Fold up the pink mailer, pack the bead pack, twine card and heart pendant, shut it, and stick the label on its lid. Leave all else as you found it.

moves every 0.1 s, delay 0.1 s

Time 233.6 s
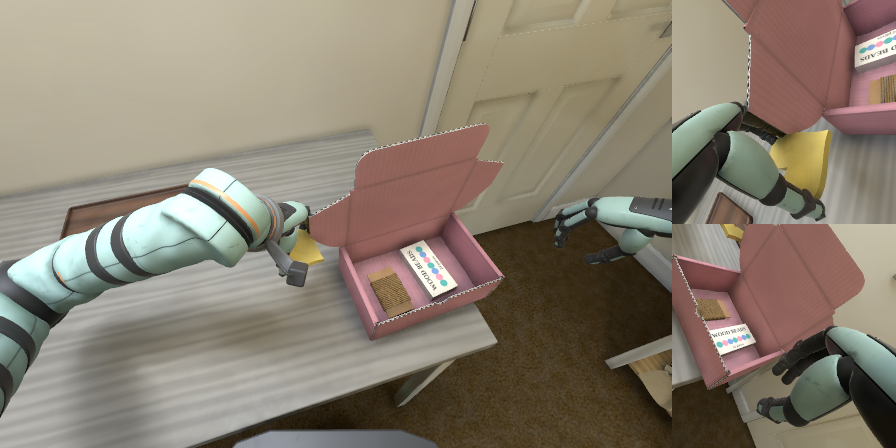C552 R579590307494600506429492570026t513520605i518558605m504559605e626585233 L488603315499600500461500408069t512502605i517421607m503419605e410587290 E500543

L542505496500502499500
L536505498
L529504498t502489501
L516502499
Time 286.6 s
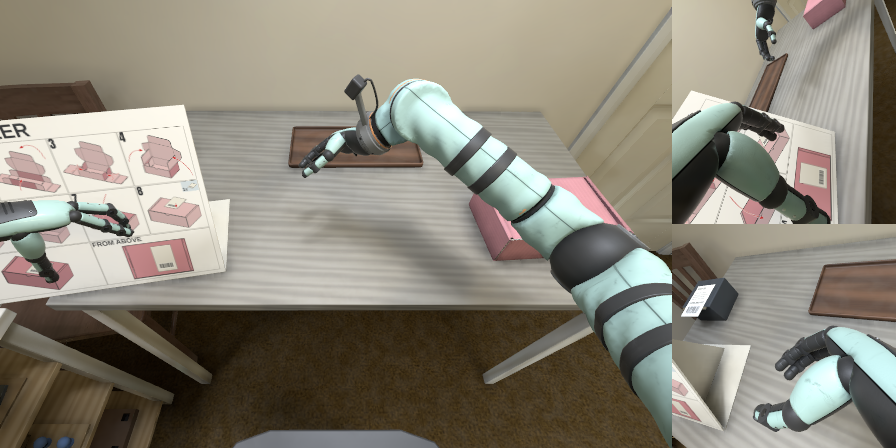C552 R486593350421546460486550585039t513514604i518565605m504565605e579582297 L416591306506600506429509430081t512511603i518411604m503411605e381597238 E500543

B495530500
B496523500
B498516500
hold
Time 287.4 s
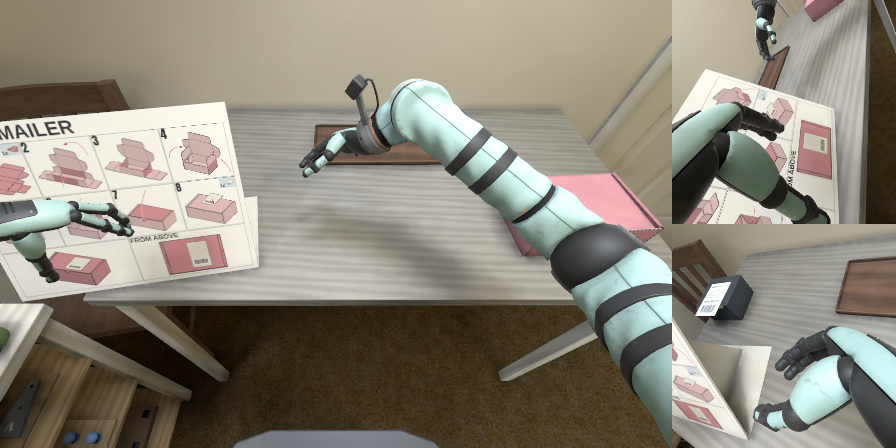C552 R486593350421546460485550585039t513514604i518565605m504565605e575581297 L416591306506600506429508430081t512511603i518411604m503411605e377597237 E500543

hold
hold
hold
hold
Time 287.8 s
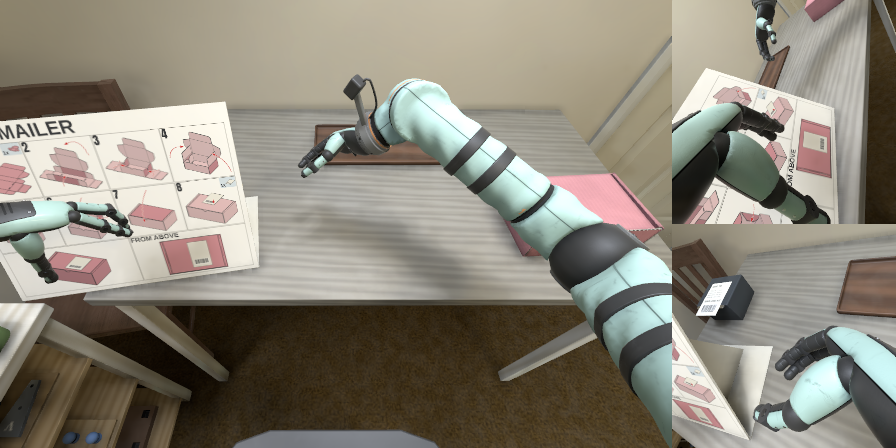C552 R486593350421546460486550585039t513514604i518565605m504565605e576581297 L416591306506600506429509430081t512511603i518411604m503411605e378597237 E500543

R487502498t500504500i500496500m500497500
R471505497t500505500i500495500m500496500
R461506497m500496500
R459507497t500504500m500499500
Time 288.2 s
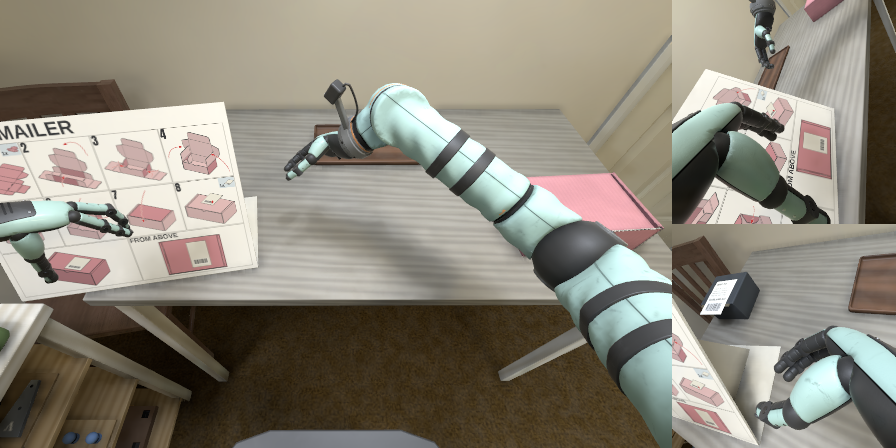C552 R475595350421546459485550585031t513518605i518561605m504562605e567582299 L415591306506600506429508430081t512511603i518411604m503411605e378597237 E500543

R463506496501500500500t501511498i500494499m500497500
R468504496t500502500i500498500m500499500
R474501495t500498500i500501500m500499500
R478499495t499495501
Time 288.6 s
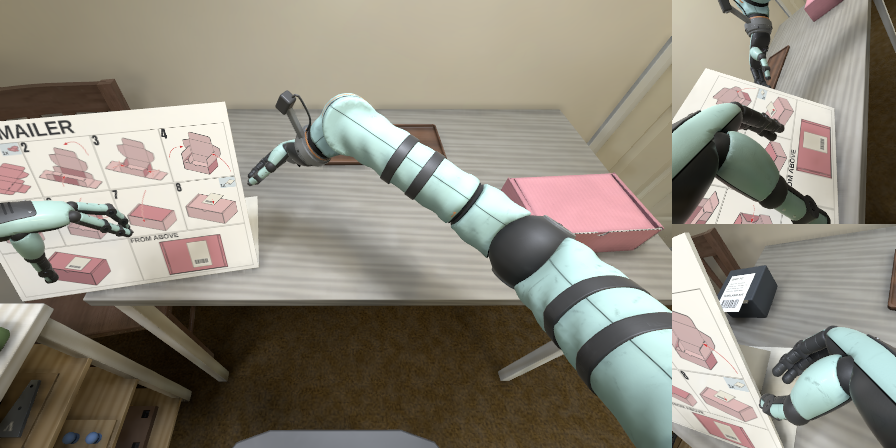C552 R461598349421546459485550585023t513523604i518557605m504560605e557581299 L416591306506600506429508430081t512511603i518411604m503411605e378597237 E500543

R480499495
R481498495
R489498497500500500500
hold
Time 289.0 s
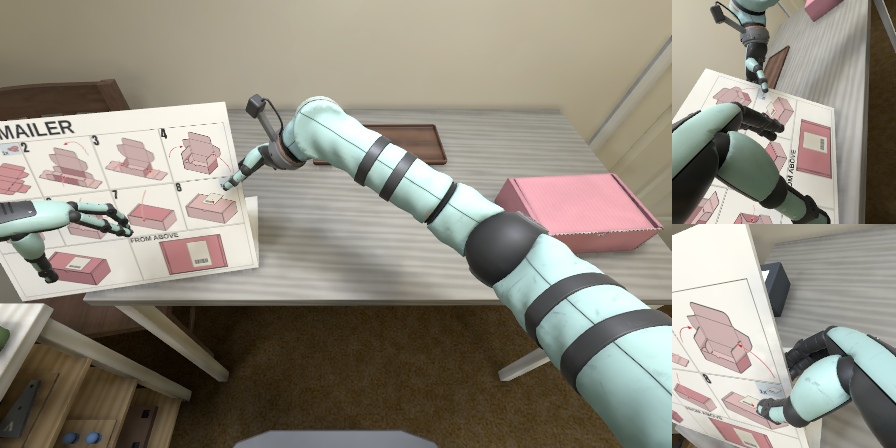C552 R452598347421546459485550585028t513519605i518560605m504560605e550580299 L416591306506600506429508430081t512511603i518411604m503411605e378597237 E500543

hold
Rt500504500i500498500m500498500
Rt500506500i500496500m500496500
Rt500506500i500496500m500496500
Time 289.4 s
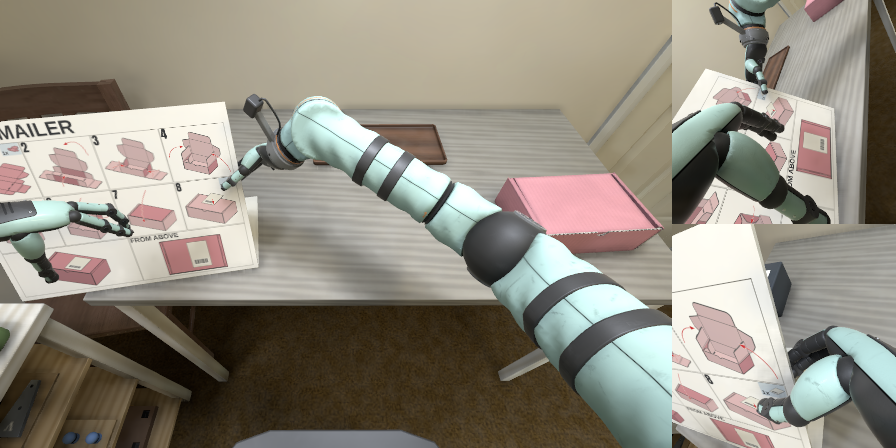C552 R452598347421546459485550585023t513522605i518558605m504558605e549580299 L416591306506600506429508430081t512511603i518411604m503411605e378597237 E500543

Rt500505500i500496500m500496500
Rt500505500i500496500m500496500
Rt500505500i500496500m500496500
Rt500505500i500496500m500496500
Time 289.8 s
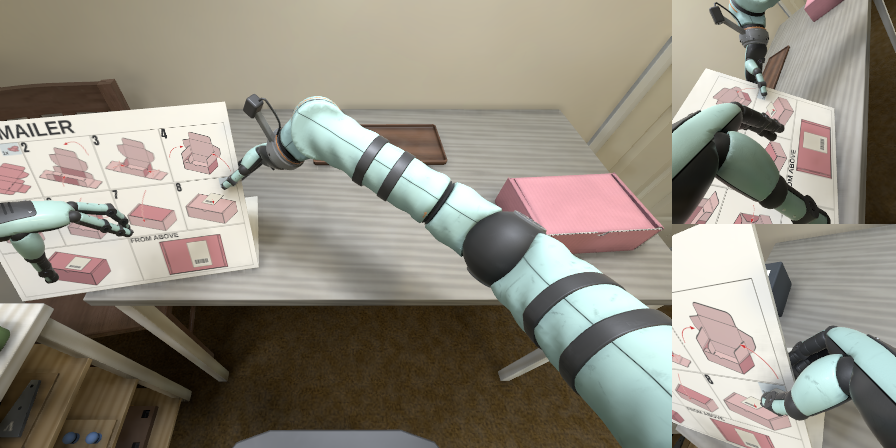C552 R452598347421546459485550585012t513528605i518553605m504553605e549580299 L416591306506600506429508430081t512511603i518411604m503411605e378597237 E500543

Ri500496500m500496500
Rt500500499i500496500m500496500
Ri500495500m500495500
Ri500495500m500495500
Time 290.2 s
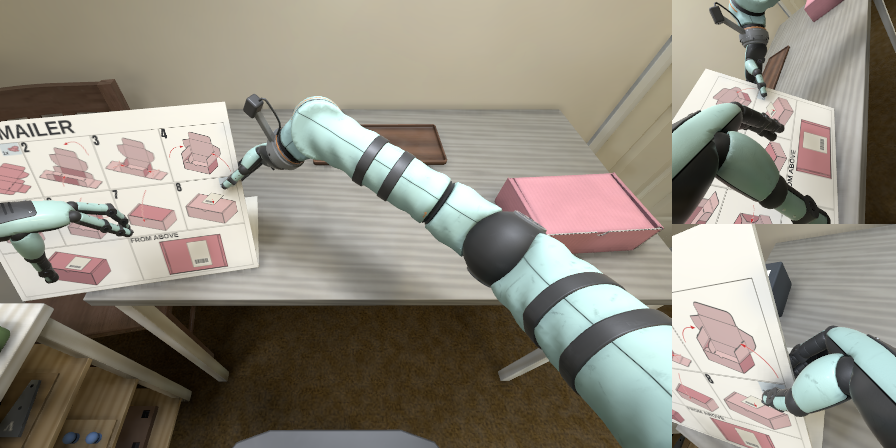C552 R452598347421546459485550585007t513529605i518549605m504549605e549580300 L416591306506600506429508430081t512511603i518411604m503411605e378597238 E500543

Ri500495500m500495500
Ri500495500m500495500
Rt500506498i500497498m500500499
Rt501514496i499493496m500498498
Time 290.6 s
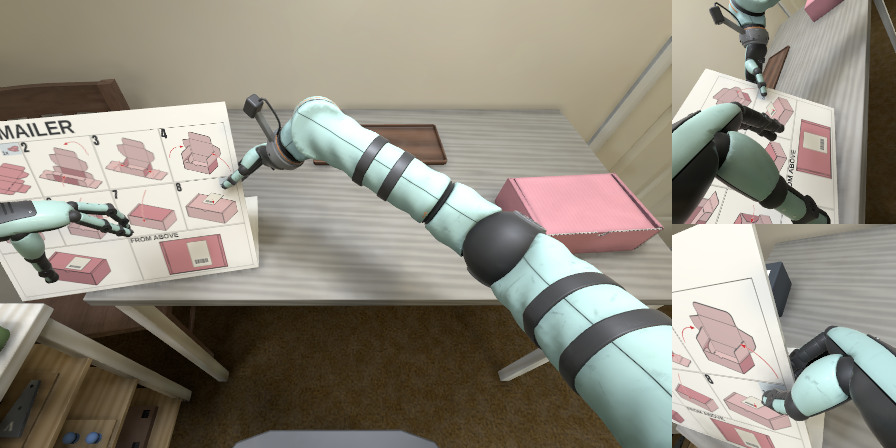C552 R452598347421546459485550585002t513528604i518544606m504543605e549580299 L416591306506600506429508430081t512511603i518411604m503411605e378597237 E500543

Rt502521492i499489494m500496497
Rt502521491i499488494m500495497
Ri498487493m500493496
hold
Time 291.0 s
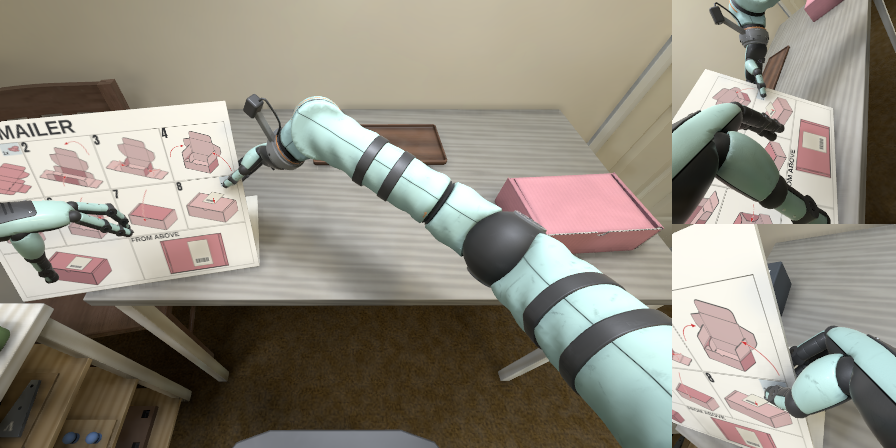C552 R452598347421546459485550585000t513532603i521542604m503543604e549580299 L416591306506600506429508430081t512511603i518411604m503411605e378597237 E500543

Rt502520491
hold
R504499498
R516499497500501500500
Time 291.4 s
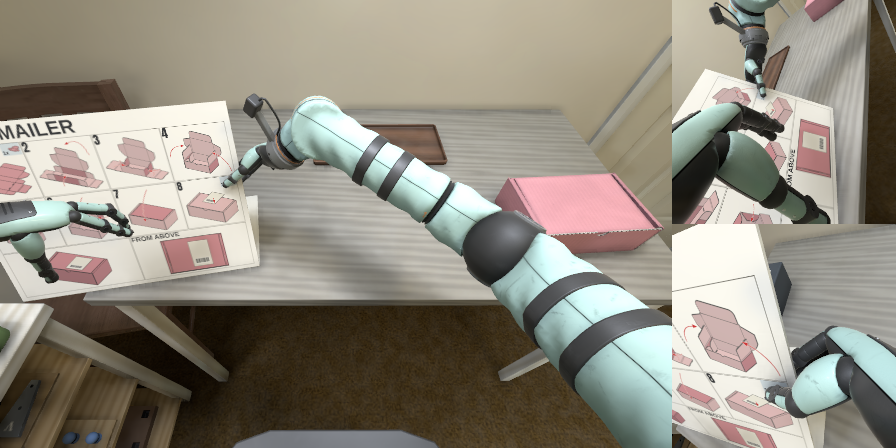C552 R452598347421546459485550585000t513533603i517542604m502543604e549580299 L416591306506600506429508430081t512511603i518411604m503411605e378597237 E500543

R529499496
R539499495500502500500
R543499495500502500500
R544499495500502500500
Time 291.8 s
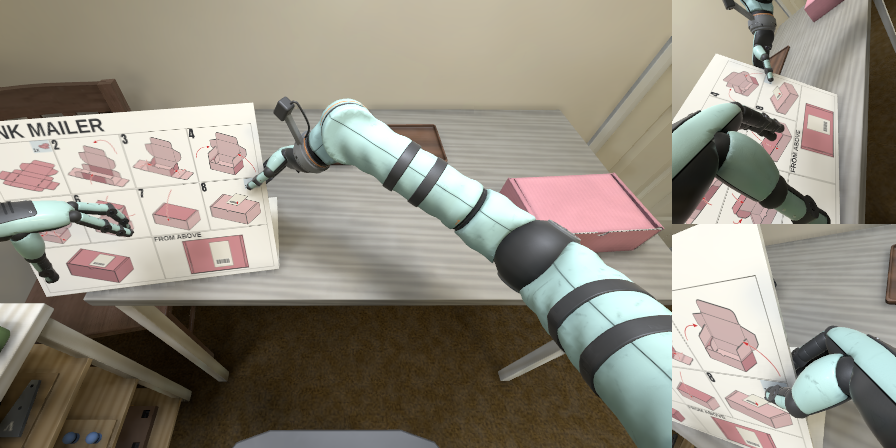C552 R465598346420546462488550586000t513533603i517542604m502543604e560583299 L416591306506600506429509430081t512511603i518411604m503411605e378597237 E500543

R544499494500502500500
R544498494500502500500
R544499494
R544499495499501500500
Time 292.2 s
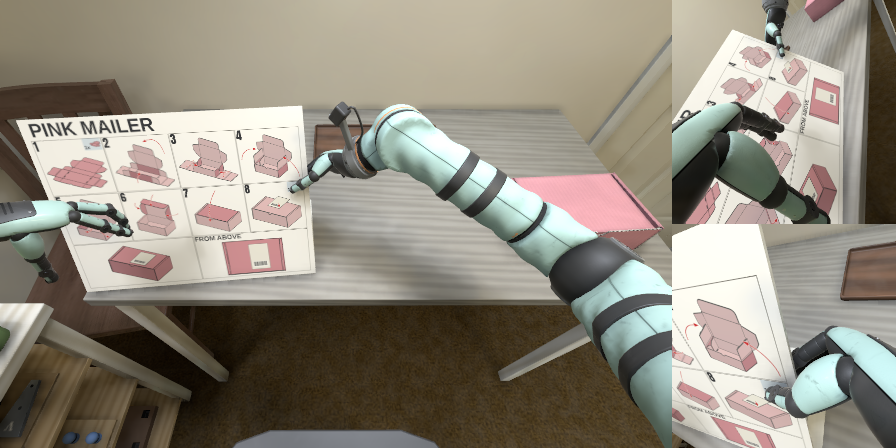C552 R486598344418546465491549587000t513533603i517542604m502543604e581586293 L416591306506600506429509430081t512511603i518411604m503411605e378597237 E500543

R544499495499502500500
R544498494500502500500
R544499494500502500500e530502482
R544499495e528501481
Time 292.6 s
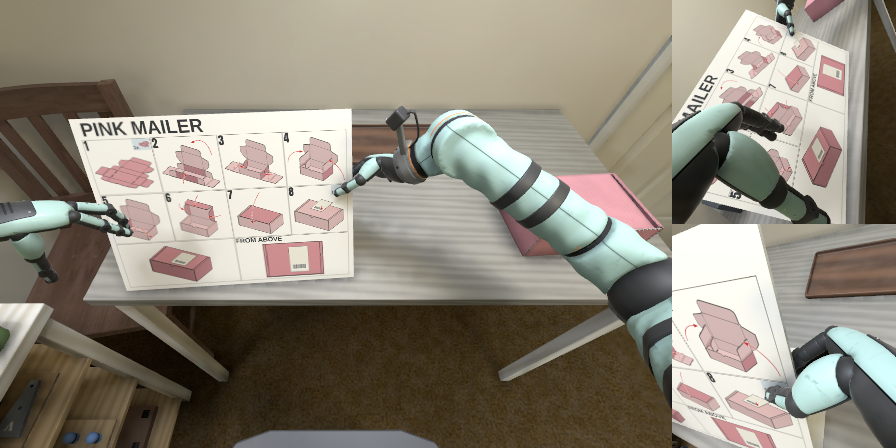C552 R502598342417546468494549587000t512533603i517542604m502543604e592586288 L416591306506600506429509430081t512511603i518411604m503411605e378597237 E500543

R543498495499502500500e527498480
R543498495
R543499494500502500500
R543499494500502500500
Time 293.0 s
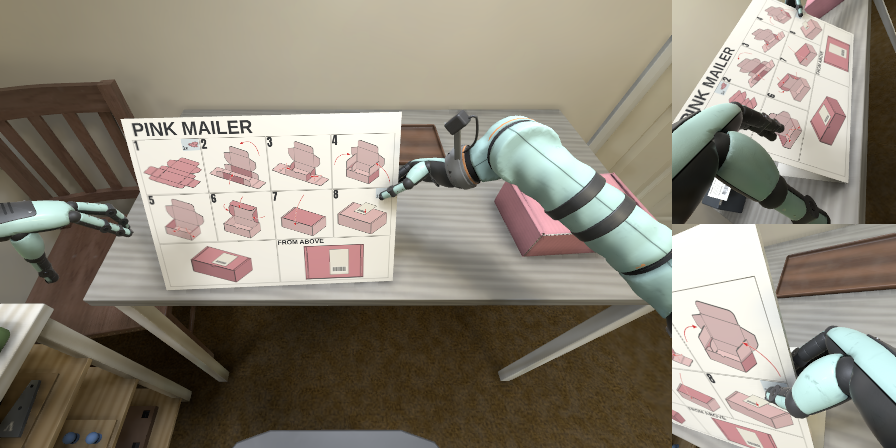C552 R523598340416546471497550587000t512533603i517542604m502543604e607585276 L415591306506600506429508430081t512511603i518411604m503411605e378597237 E500543

R542498495500502500500
R538498495500502500500
R531499496
R517499497t502520491i499487494m502493496
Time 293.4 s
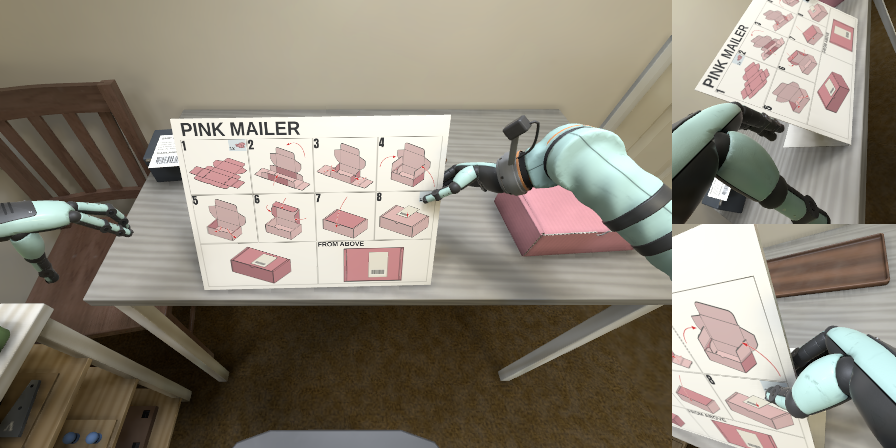C552 R538598338415546473500550587000t512533603i517542604m502543604e615582269 L415591306506600506429508430081t512511603i518411604m503411605e378597238 E500543

hold
hold
hold
R500498499
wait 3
R499498499t501510496i498493497m500496498 L496500508505496496500t500490501i500505501m500506500
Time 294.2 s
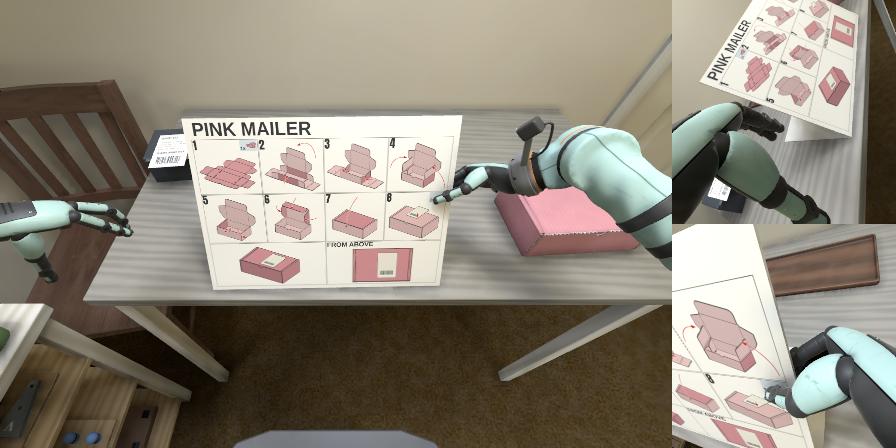C552 R541598338415546473500550587000t513533603i519542604m504543604e617582267 L415591306506600506429508430081t512511603i518411604m503411605e378597237 E500543

R502498499t500501500i500499500m500499500 L491502520511491492500t500484501i500511501m500511500
R514498500t500499500i500501500m500501500 L487504531517487487500t500485501i500512501m500512500e544543511
R526499501500499500500t500499500i501501500m500502500 L484506539522484484500t500488500i500508499m500512500e562550518
R534499502502496499500t500498499i500502499m500502499 L484508543523482484500t500487500i500508499m500512500e572543523
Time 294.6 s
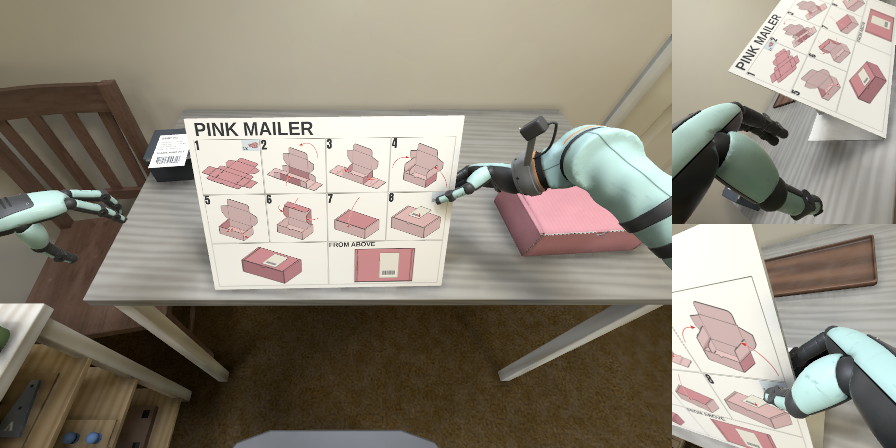C552 R545598338415546473500550587001t513531604i519544605m504545605e618581265 L411592318519594527444533424060t512496605i518424606m503422605e396614242 E500543

R535499503505492497500t500498500i500503500m500503500 L485509545523481484500t500487500i500509500m500512500
R525499506510484493500t500491500i500511500m500510500 L490512546522482485500t500493500i500511500m500512500e565519523
R514499509515476490500t500485501i500516501m500515501 L493514547519484486500t500497500i500512500m500507500e547510515
R507497510517472489500t500482501i499519501m499516501 L496516548517486488500t500497500i500505500m500505500e530504510
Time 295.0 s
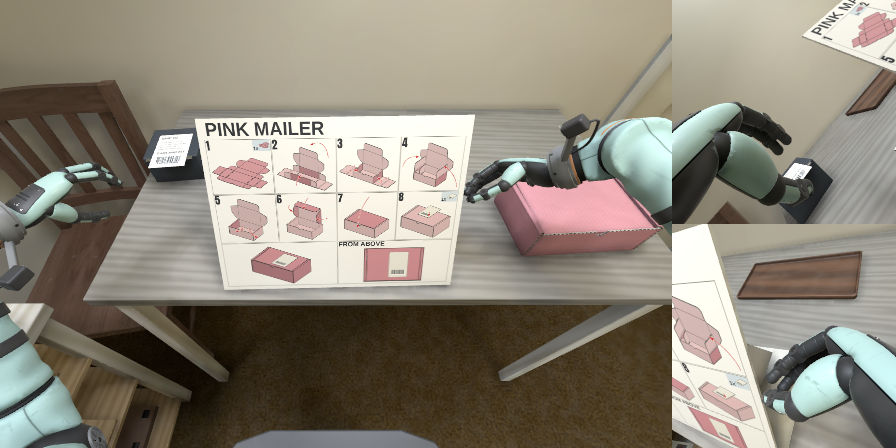C552 R556598340422553466490543590008t513527604i519548605m504549604e618579265 L406596337529576558472565429037t512484605i518433606m503435605e417622250 E500543

R504497509518472488500t500481500i499520500m499518501 L499517548516487490500i500505500m500503500e520501508
R504497508519473488500t500481500i499519500m499520500 L501518545514488491500i500503499e512499509
R505497508518473488500t500482500i499519500m500520500 L502518541512489492500t501489498i500510498m500505499e505497511
R505497508518472488500t500484499i499515500m500519500 L499520532509492494500t501497500i500502500m500501500e498496509
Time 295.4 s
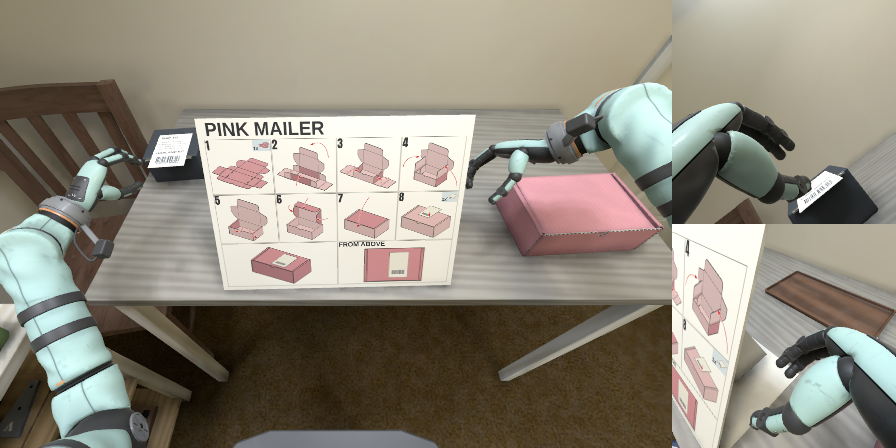C552 R561599344451575456457522587054t513505605i519573606m503571605e612578274 L406603358528556578497582443028t512481605i518441605m503440605e426623253 E500543

R505497508518472488500i499510498m500512500 L496523522505495497500t500501500i500498501e493496507
R505498507518473488500 L495523514e492496506
R505498506518473489500 L495521509e493496506
R505498506518472489500 L497512504e496497504
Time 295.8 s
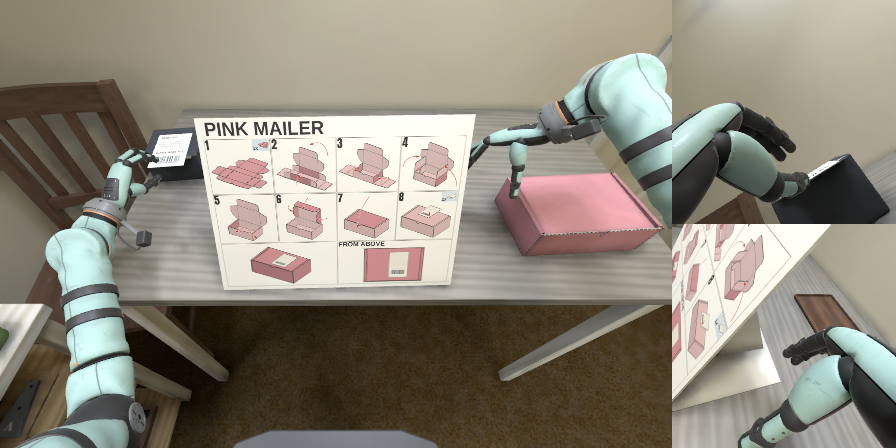C552 R565599349487594468423511563080t513490603i517587605m503589605e606576282 L404614370525547585506587451025t513479604i518442606m503442605e423621257 E500543

R505499506518473488500
R505499505515477490500
R504498503512482492500
R502498501507490495500
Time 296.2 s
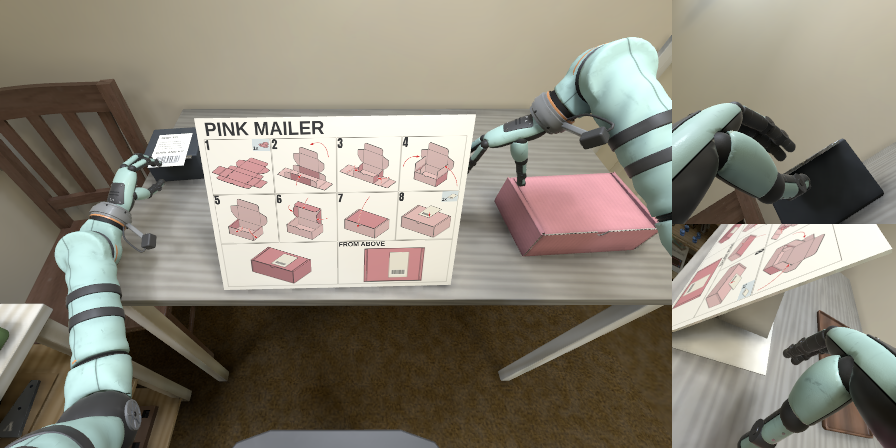C552 R568599353510599492406512532080t513490603i517587605m503590605e603576285 L404616371524547585506587451026t513480604i518442606m503441605e422620257 E500543

hold
R500499499
hold
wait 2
L499498499
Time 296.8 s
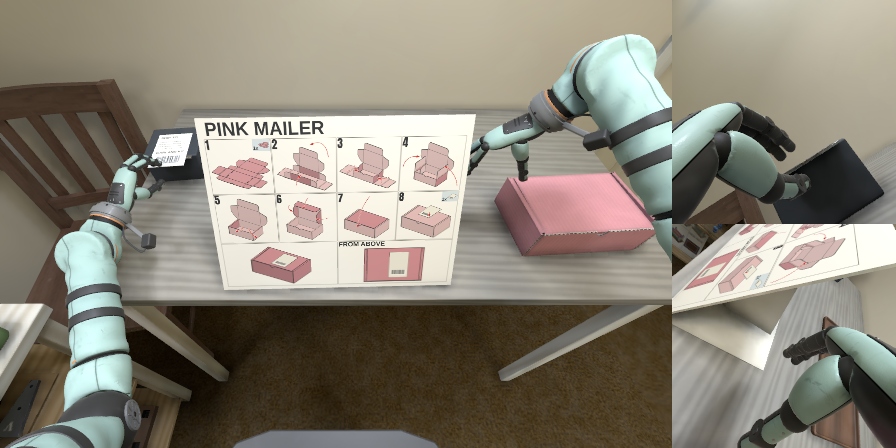C552 R568599353514599496405514527080t513490603i517587605m503590605e603576285 L404616371524547585506587450026t513480604i518442606m503441605e422620257 E500543

hold
hold
hold
R502498485
R504498472e516508481
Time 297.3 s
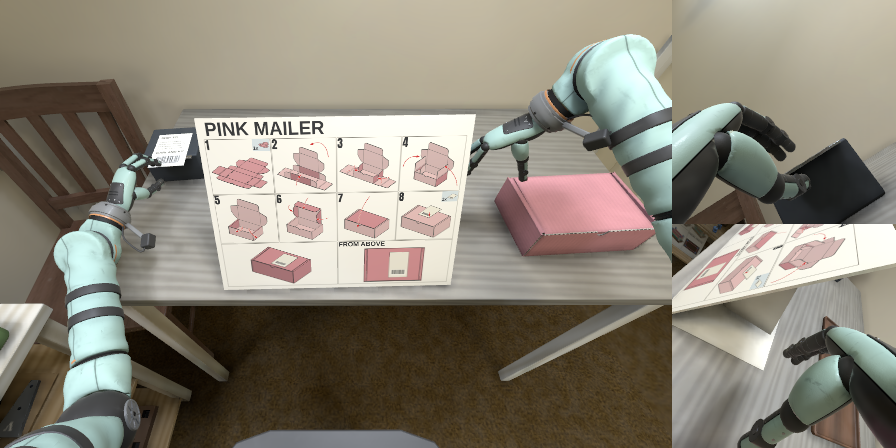C552 R568599352513599496405514527080t513490603i517587605m503590605e605577283 L403616371524547585506587450026t513480604i518442606m503441605e422620257 E500543

R505498465e518509477 L500497498
R503499465
R497499475
R490499487
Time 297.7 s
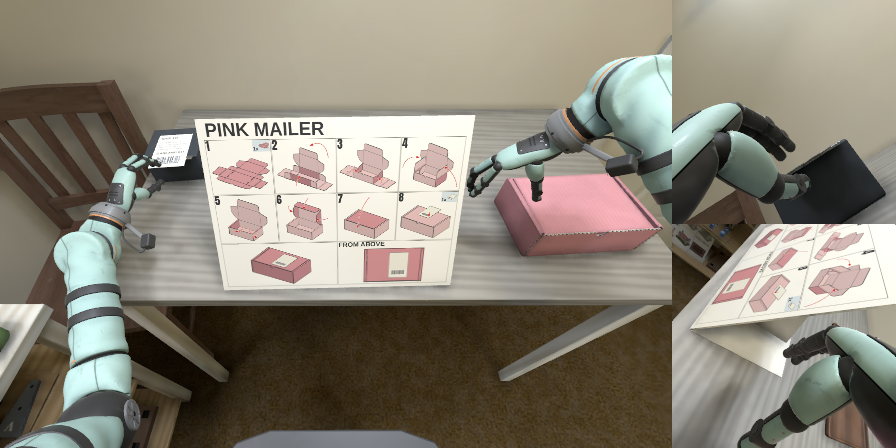C552 R570599340514599497405514528080t513490603i517587605m503590605e611579275 L403616371524547585505587451026t513480604i518442606m503441605e422620257 E500543

R486499495
R485499498
R485498499
R484498498
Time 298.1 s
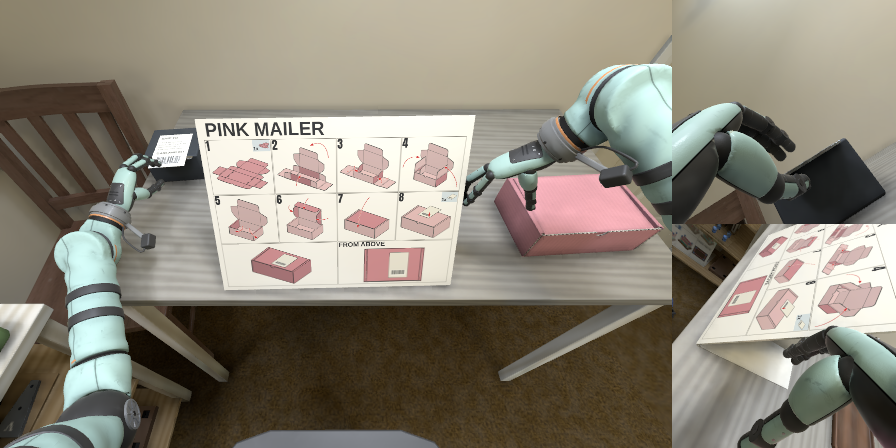C552 R565600337514599496405514528080t513490603i517587605m503590605e612580274 L403616371524547585506587450026t513480604i518442606m503441605e422620257 E500543

R484498498
R486498498
R492498499
R497498499
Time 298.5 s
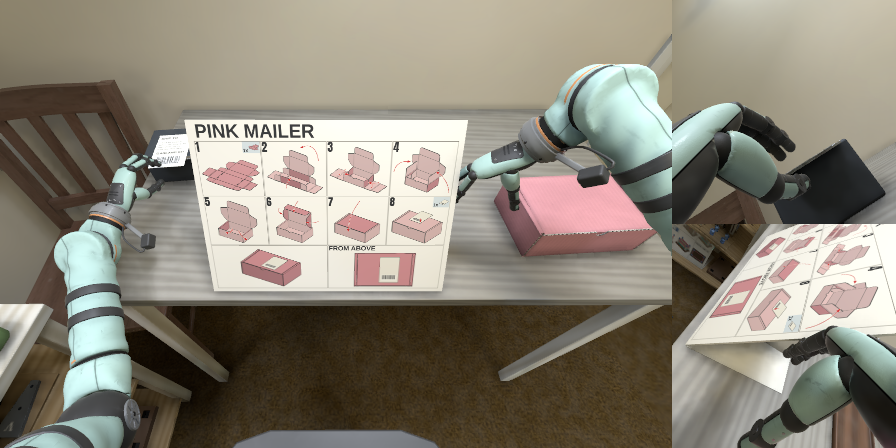C552 R558600336514599496405514528080t513490603i517587605m503589605e609580277 L403616371524547585506587450026t513480604i518442606m503441605e422620257 E500543

hold
Ri501503499
R501498500 L500498500t500497500i500504500m500503500
R509498506i501504499 L501499505t500498500i500503500m500501500
R518499514i500502499 L502499510t501492498i500506498m500503499
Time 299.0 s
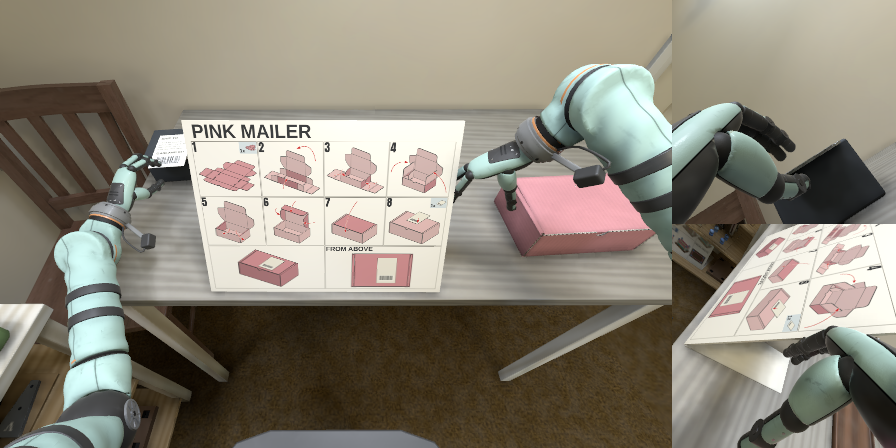C552 R558599337513599496405514527080t513490603i518588605m503590605e609580277 L403616371524547585506587450025t513480604i518442606m503442605e422620258 E500543

R521499523 L503498513t500499500i500502500m500501500
R521499529i500499500e486496516 L503499513t500495499i500504499m500502500
R518498528 L502499513t500502501i500499501
R514498523 L502499511t500498500i500501500
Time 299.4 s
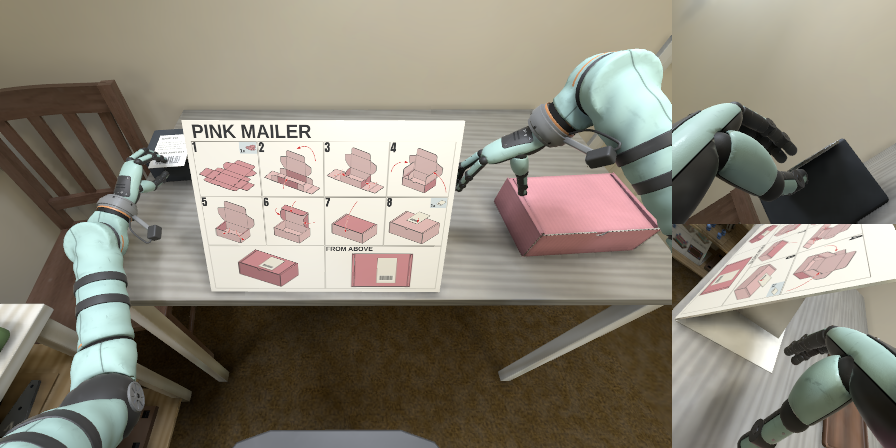C552 R567600348513599495405514527080t513490603i518589604m503590605e605578282 L405617378525547585506587451016t513475604i518448605m503445605e423617264 E500543

R508498512 L501499505t501493498i500504498m500503499
R502498503 Lt500501500i500499500m500501500
L500497499
Lt499502501i500499501m500501500
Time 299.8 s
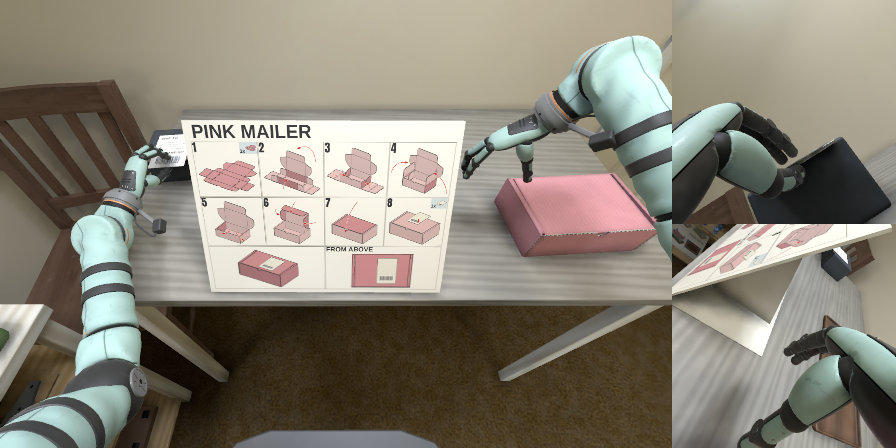C552 R570600353513599496405514527080t513489603i518589604m503590605e603576284 L405617380524547585506587450011t514471603i518449604m503447605e423616266 E500543

Lt500498501i500504500m500504500
hold
Lt500496500i500504500m500504500
Lt500495500i500504500m500504500
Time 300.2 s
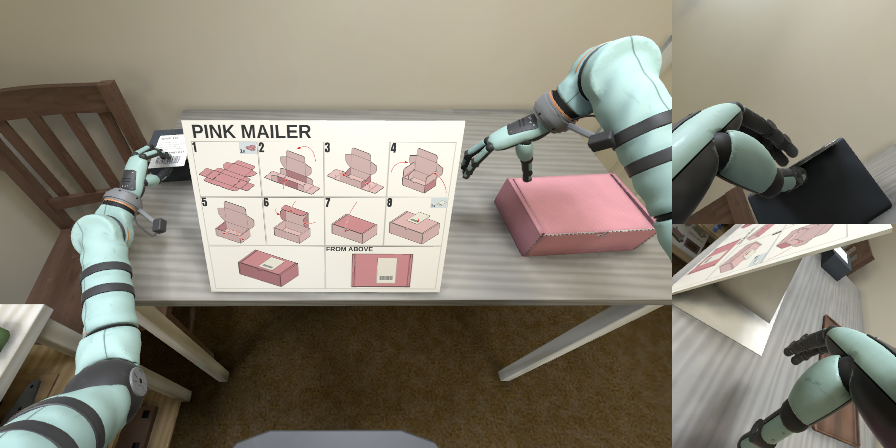C552 R570600353513599496405514527080t513489603i518589604m503590605e603576284 L405617381524547585506587450010t513472604i518451605m503450605e423616266 E500543

L500498498i500504500m500504500
Lt500496500i500505500m500504500
Lt500496500i500505500
Lt500495500m500499500
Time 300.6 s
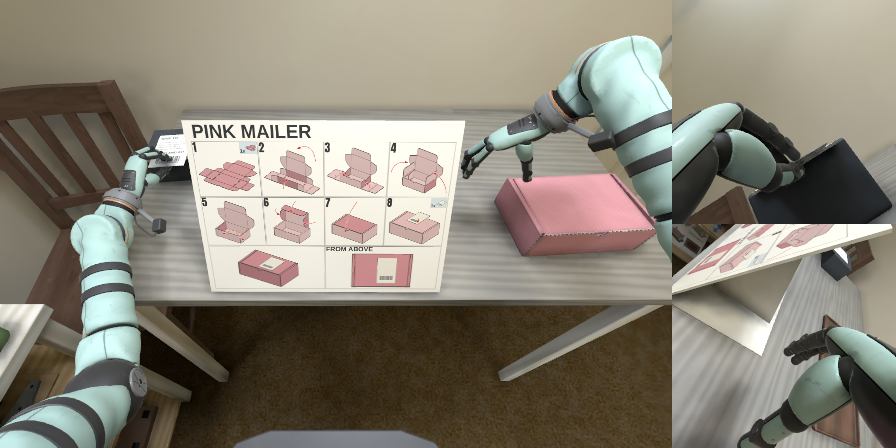C552 R570600353514599496405514527080t513489603i518589604m503590605e603576284 L405616380524547585506587451002t513469605i518455605m503453605e423616266 E500543

Lt500497499i500502499m500502499
Lt501491496i499506497m500505498
Lt501486494i499510495m501507497
Lt501485494i499511495m501507497
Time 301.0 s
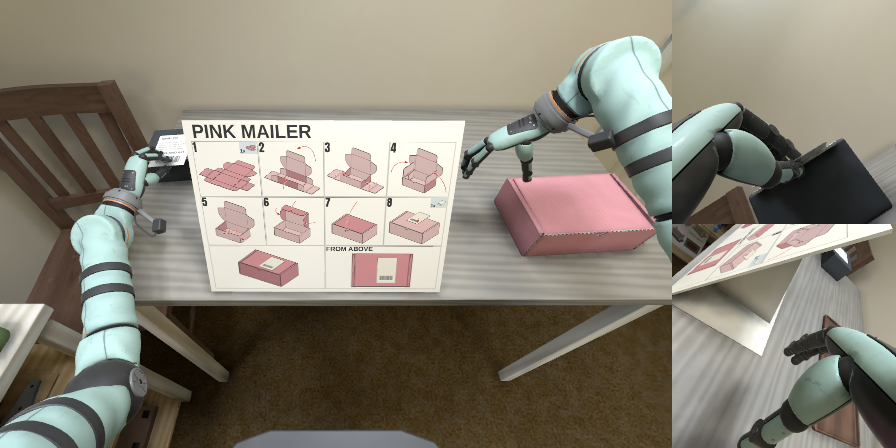C552 R570600353513599496405514527080t513489603i518589604m503590605e603576285 L405616381524547585506587451000t513466604i518456605m503453605e423616266 E500543

hold
hold
Lt501487495
hold
Lm500507497
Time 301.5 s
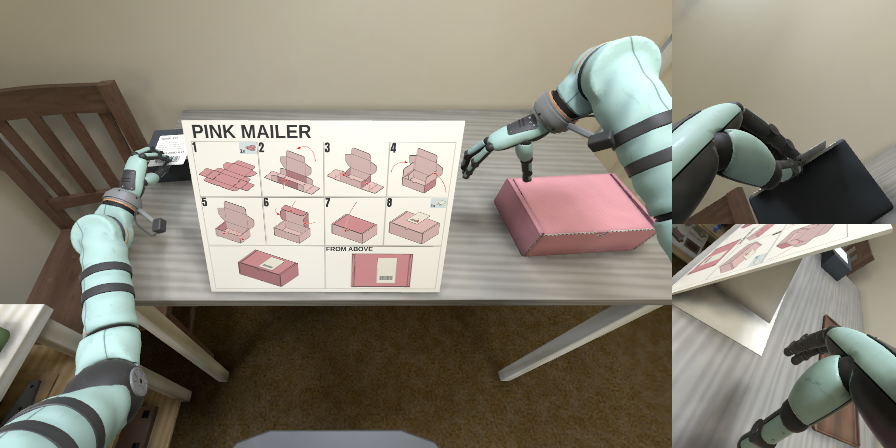C552 R570600353513599496405514527080t513489603i518589604m503590605e603576285 L405616381524547585506587451000t513465604i518456605m504453605e423616266 E500543

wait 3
L500495496
L500489493
L501482492
L501476492t502490496i499508497m500504498
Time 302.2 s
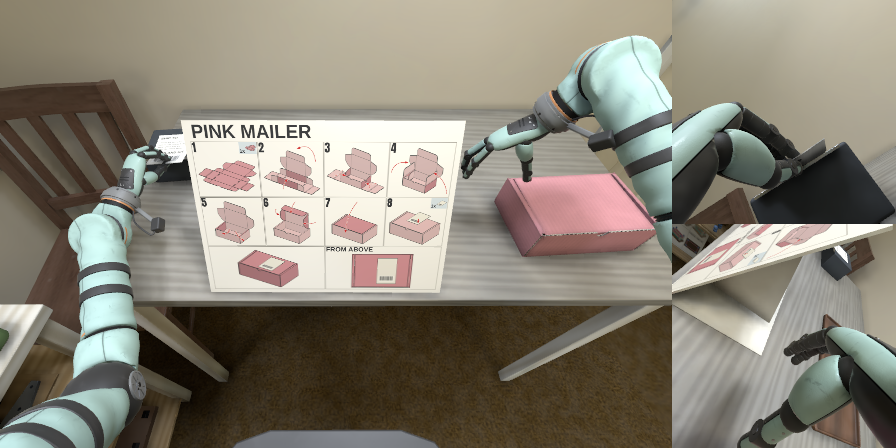C552 R570600353514599496405514527080t513489603i518589604m503590605e603576284 L405615379524547585506587450000t513465604i518457605m504455605e423617264 E500543

L500473493t502492497i499507497m500503498
L500470495
L501464493502500500500t502492497
L501458489503500500500m500502499
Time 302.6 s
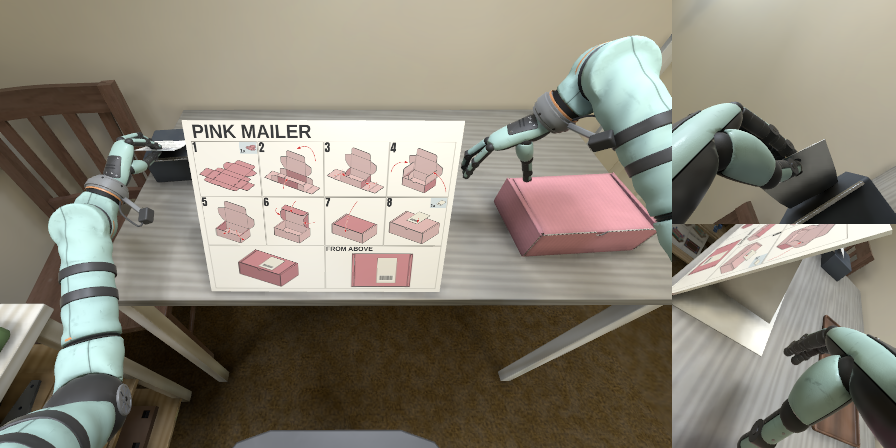C552 R570599353513599496405514527080t513489603i518589604m503590605e603576285 L405603377524547585506587450000t513465604i517457605m503455605e418617262 E500543

L502450486504501500500e491498500
L503444484504501500500t502489496i499508497m500503499e495496505
L502442483504500500500t503488495i499509496m500504498e496494508
L502441483505500500500t502490495i500508496e495492511
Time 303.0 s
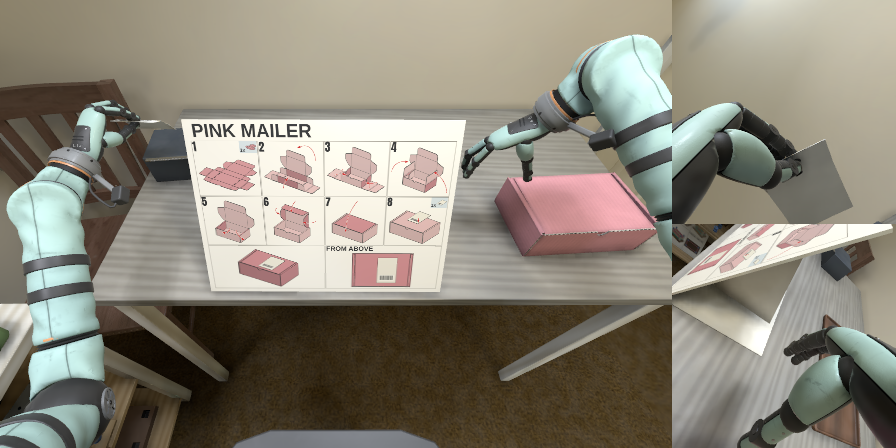C552 R570599353514599496405514527080t513489603i518589604m503590605e603576284 L406582372524543587505589454000t513465604i517457605m503455605e414616261 E500543

L502442483505500500500t502491497i500507497m501503499e495490513
L502444483505500501500t502492497m501502499e494488515
L501454486504501500500e494488514
L501466490503501500500
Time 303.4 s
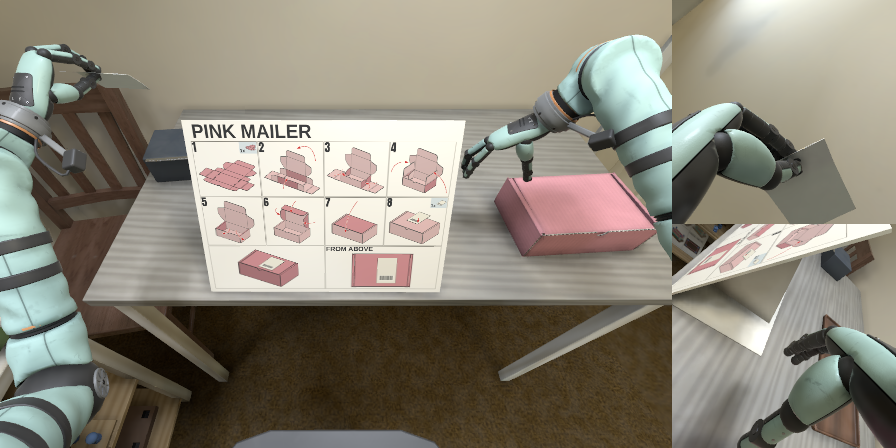C552 R570599353513599496405514527080t513489603i518589604m503590605e603576284 L407555364523537590504592461000t513465604i517457605m504455605e411611268 E500543

L501480494
L500493497
hold
hold
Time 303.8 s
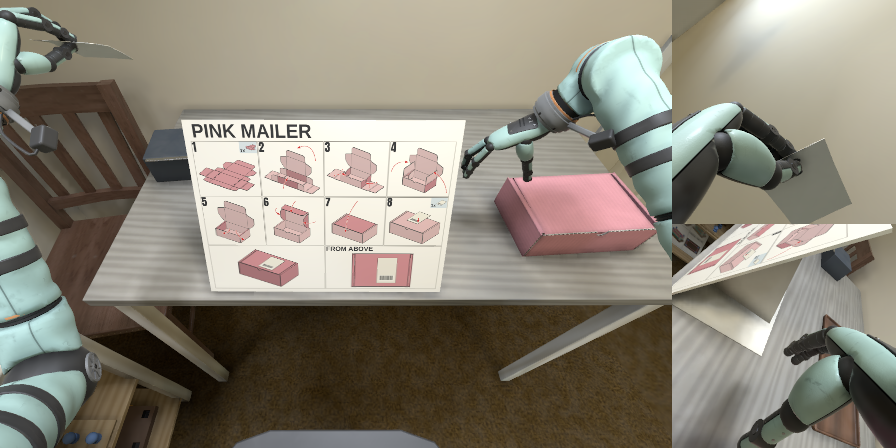C552 R570599353514599496405514527080t513489603i518589604m503590605e603576284 L407548362524535590504593463000t513465604i517457605m504455605e410609269 E500543

hold
hold
hold
hold
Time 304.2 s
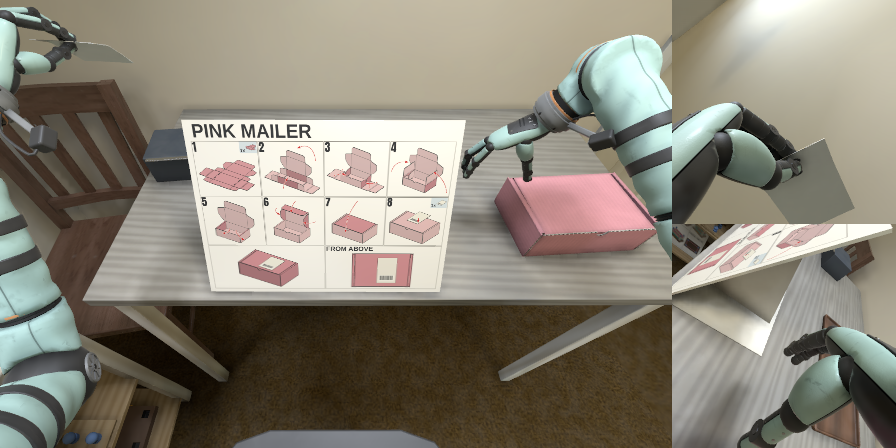C552 R570599353514599496405514527080t513489603i518589604m503590605e603576284 L407548362524535590504593463000t513465604i517457605m504455605e410609269 E500543

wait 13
B500498500
B501490500
B502480500
B503470500
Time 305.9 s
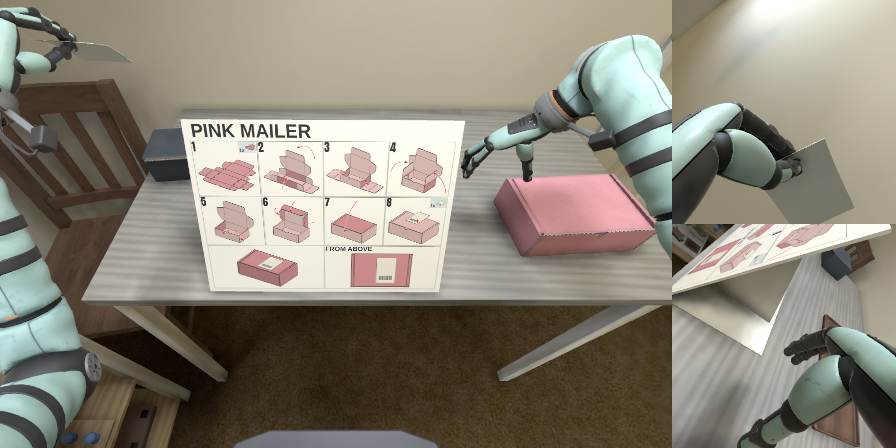C552 R571599353514599496405515528080t513489603i518589604m503590605e605576285 L408548362524535590504593463000t513465604i517457605m504455605e412609269 E500543

B504460499
B505452499
B505445499
B505440499
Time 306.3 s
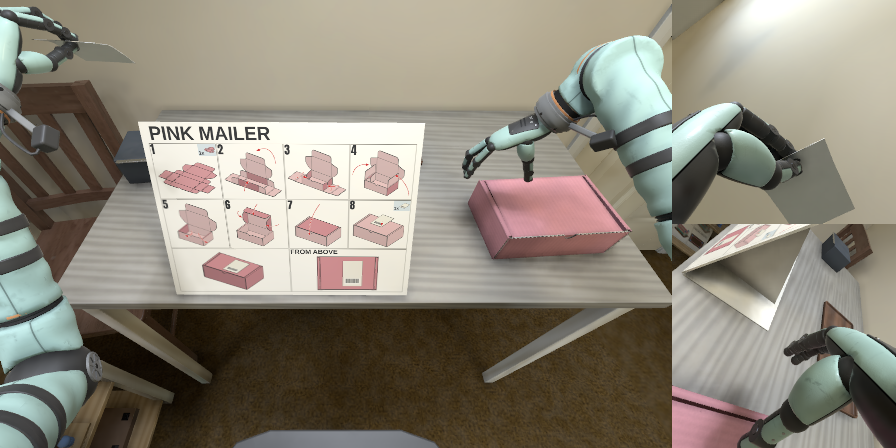C552 R571599353514599496405514528080t513489603i518589604m503590605e604576284 L408548362524535590504593463000t513465604i517457605m504455605e411609269 E500543

B506437499
B506436499
B506436499
B506437499
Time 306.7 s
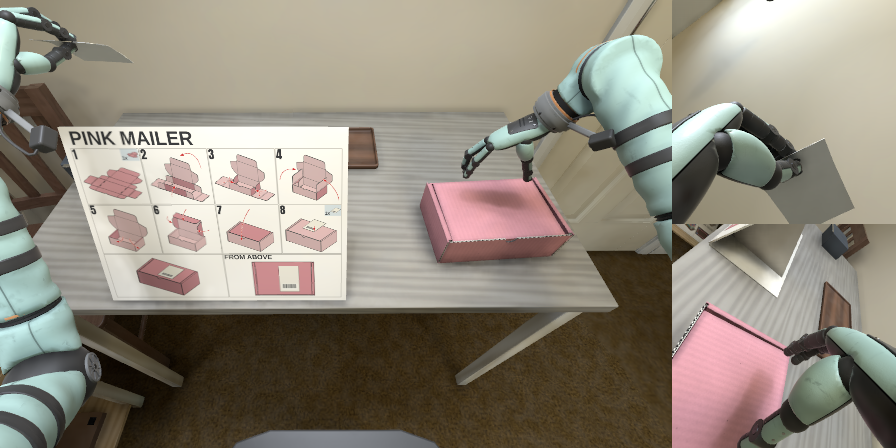C552 R570599353514599496405514528080t513489603i518589604m503590605e603576285 L407548362524535590504593463000t513465604i517457605m504455605e410609269 E500543

B506441500
B505447500
B504454499
B504462499
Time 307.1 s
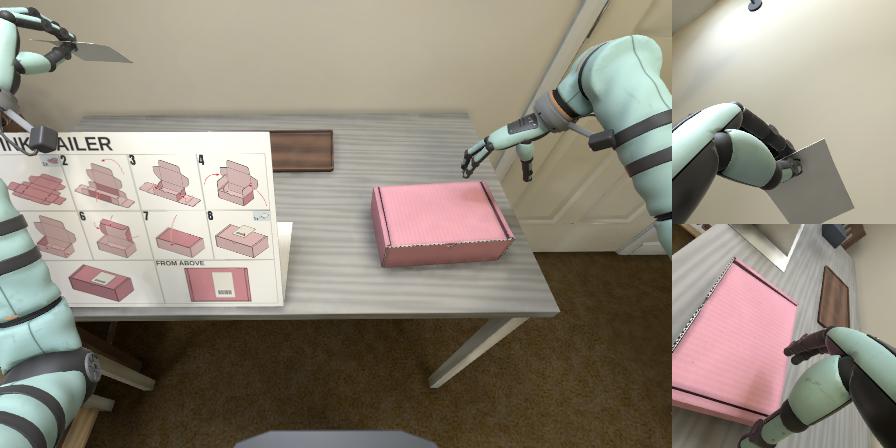C552 R570600353513599496405514527080t513489603i518589604m503590605e602576284 L407548362524535590504593463000t513465604i517457605m504455605e409609269 E500543

R497497498 B503472500
B502482500
B501492500
hold
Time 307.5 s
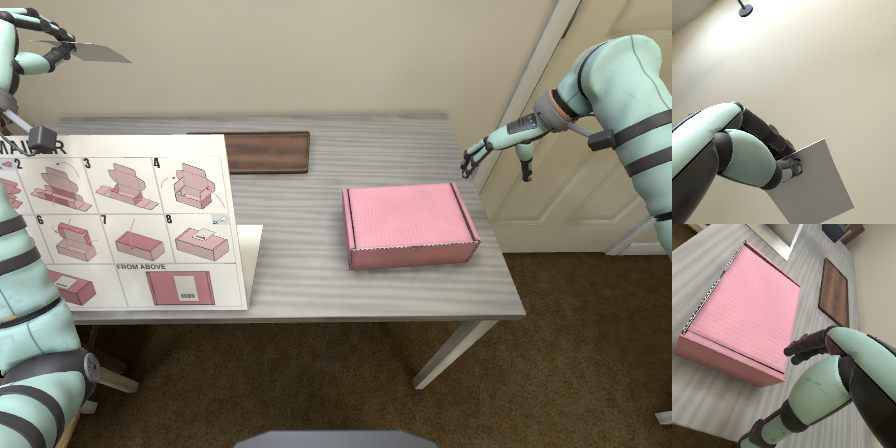C552 R569600353513599496405514527080t513489603i518589604m503590605e602576284 L407548362524535590504593463000t513465604i517457605m504455605e408609269 E500543

hold
hold
hold
L502498499
